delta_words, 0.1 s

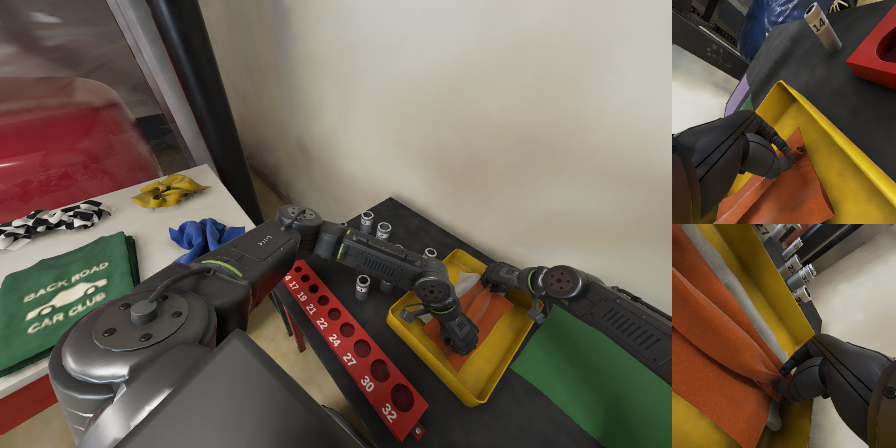R 429 565 331, 20 97 17, -62 -1 79, 0, tips 13 33 104, 14 47 105, 5 37 55, -9 35 48, -19 34 44. L 267 570 183, 14 98 10, -62 1 78, 0, tips 12 -34 103, 14 -45 104, 5 -38 53, -9 -36 47, -18 -35 43. Base. Head 36 44. Camera 602, 0 69 72, 100 0 0

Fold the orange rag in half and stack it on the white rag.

R left 1 away 2t501506498i501494498m500500500r500500500l500500500 L left 1 down 1 away 1t501489495i502511495m500500501r500500500l500500500 B500500500
